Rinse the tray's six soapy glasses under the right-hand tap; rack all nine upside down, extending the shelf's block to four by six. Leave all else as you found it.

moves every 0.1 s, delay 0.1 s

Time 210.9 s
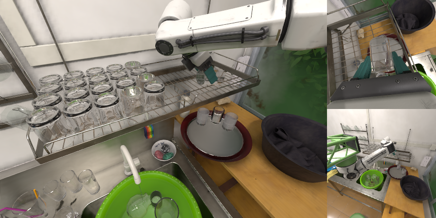C538 R541558372556581520534501406059e571506301 E485538

R491488501496506517500e503498498
R490490502497506518500e503501501
R487492504497507518500e500502501
R486494505497507518500
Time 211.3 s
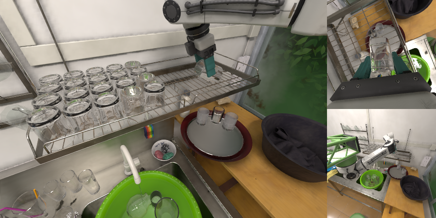C538 R538553373535593511525502403059e572505300 E485538

R484495506498507518500
R484495507498507517500
R484494507498507517500
R484495507498507518500
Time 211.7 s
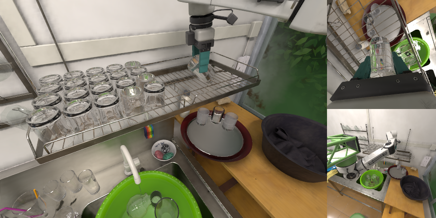C538 R531551375510599505514503401059e571507301 E485538

R483495507498507518500
R482495507498507518500e500505501
R478497507499507517500e501505501
R475498507500508517500e503508502
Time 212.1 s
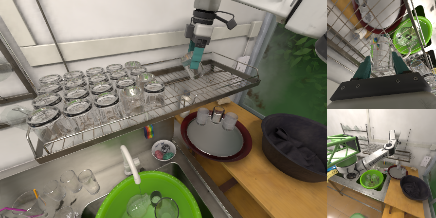C538 R524549379484599502503502400059e571510302 E485538

R471501508500509517500e503513502
R468503508501509517500e505514502
R463505508502509517500e506514501
R460506508503509517500
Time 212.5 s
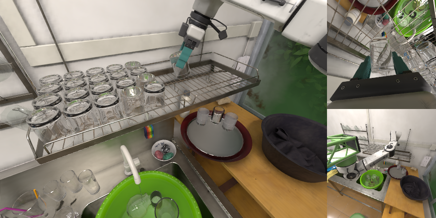C538 R512550382461592505490501401059e572514303 E485538

R458507508503509517500
R459508508503509516500
R465507507503508514500
R472505505502506511500e501513501
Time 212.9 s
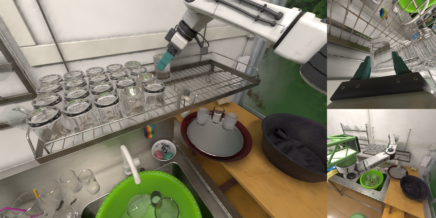C538 R495553386442580515476501403059e573522305 E485538

R484502503501503506500e499505500
R494501500501501502500
hold
R501499500
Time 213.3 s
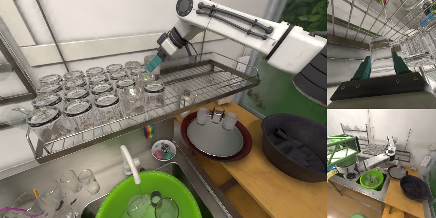C538 R487554387435573520471500404059e573526305 E485538

hold
hold
hold
R496502499
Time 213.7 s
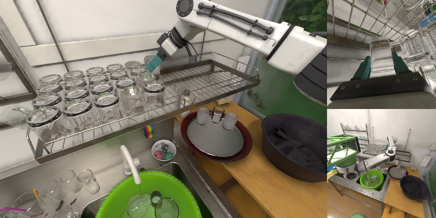C538 R487554387435573520471500404059e573526305 E485538

R492506500
R492507500
R495505500500500500510
R498502500500500500507
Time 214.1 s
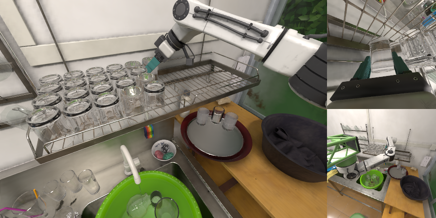C538 R485557387435573520471500404059e571527305 E485538

R499501500
hold
hold
hold
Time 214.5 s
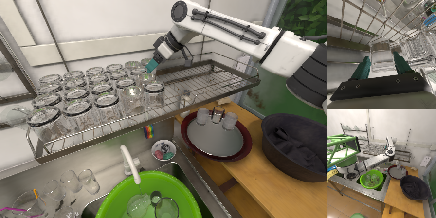C538 R484557387435573520471500404066e571527306 E485538

hold
hold
hold
R508488497
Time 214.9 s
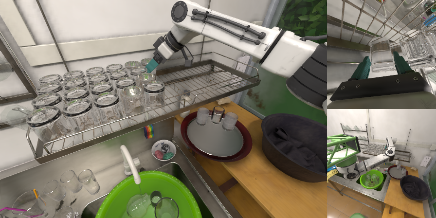C538 R484557387435573520471500404066e571527306 E485538

R517477493500500500503
R524473487500499499500e523483493
R526478480500496497500
R531487469500493494500
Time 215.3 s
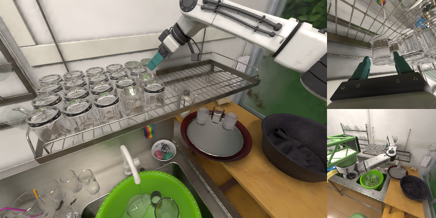C538 R490550385435574520471500404066e577523304 E485538

R535494460500490491503
R536499455499489490500e537489483
R536500454499488490500e535488482
R537500454499488490500e533489481
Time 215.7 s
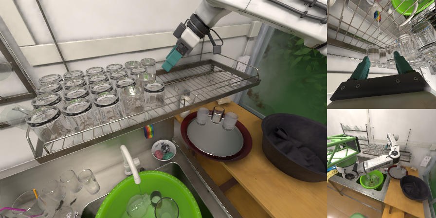C538 R504547369442580513483503401069e592519298 E485538

R537500454499488490500e531491480
R537500454499488490500e530490478
R537500454499487489500e528490477
R538502455500487489500e526490477
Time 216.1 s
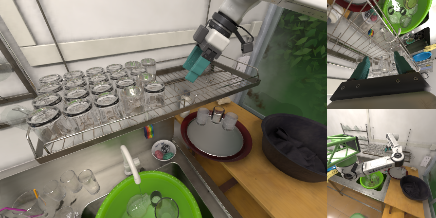C538 R519547350453588503500504400069e606515289 E485538

R538504457501487488500e525491476
R539508462501487487500e523493476
R539513468502487487500e520495478
R537518476504487486500
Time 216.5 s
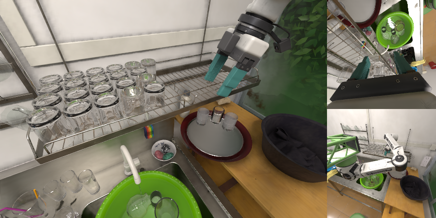C538 R535549333469595498519504402069e617511279 E485538

R534521484506487486500
R531525492507488486500
R529529499507489487500
R526531505508489487500e507507494
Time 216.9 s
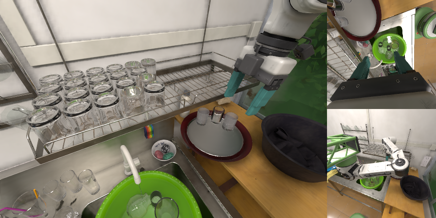C538 R550558325488599502538506408069e624512271 E485538

R524532508509489487500e506507495
R524532510510489487500e506508495
R524532510510489487500
R524532510510489487500
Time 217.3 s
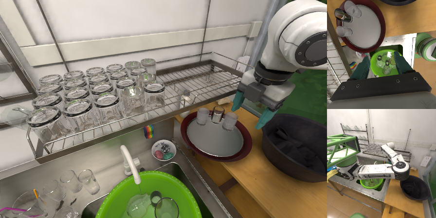C538 R561571328506599514553508416069e627515269 E485538

R524532510509490487500
R524532511509490487500
R523531511510490487500
R522531511510489487500
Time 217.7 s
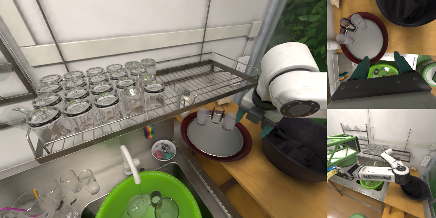C538 R571585333521593529567507426069e629522267 E485538

R522530512510489488500
R520529515511488489500e505518494
R517528518511488490500e505519495
R514527521511487491500
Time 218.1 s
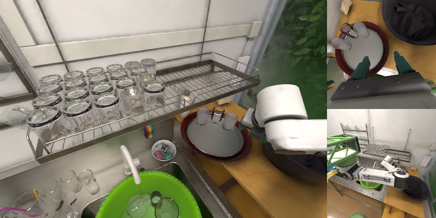C538 R580598338531583546579504439069e632529265 E485538

R511525524512486492500
R507523527512486493500
R504521530512486494500
R502520533511485496500
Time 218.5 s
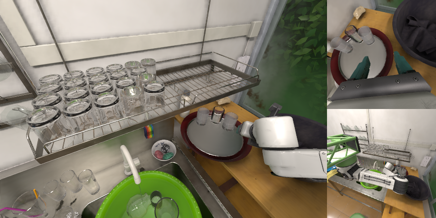C538 R585609348529571564590502456069e633539263 E485538

R501519533511484496500
R500518533511484497500
R500517532511485497500
R500515528510487497500
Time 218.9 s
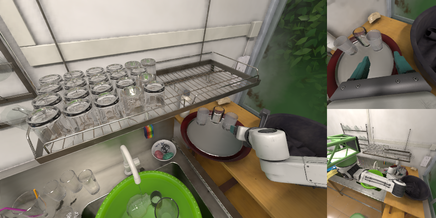C538 R585618362517558580598501478069e632550262 E485538

R500511521508490498500
R500505512
R501501505502498500500
hold
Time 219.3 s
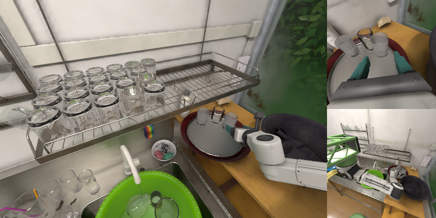C538 R585623370507549587600500492069e630559261 E485538

hold
hold
hold
hold
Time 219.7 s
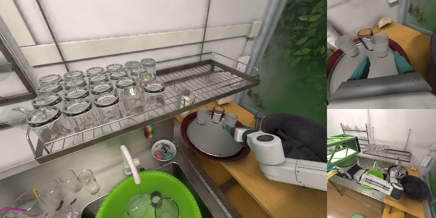C538 R585623371506548587600500493069e630559261 E485538

R501502511
R502505522
R502508527
R502508525
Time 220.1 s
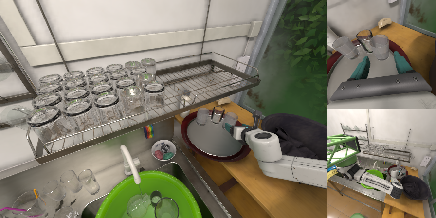C538 R586624375506548587600500493069e628560264 E485538

R501508520
R501508515
R501507513
R500506512
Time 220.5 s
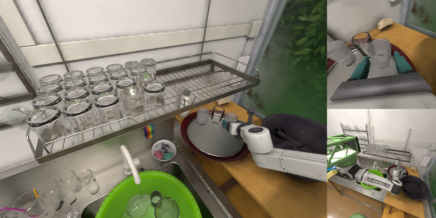C538 R587628384507548587600500493069e623563269 E485538

R500504507
R500501502
hold
R500499500500500500460
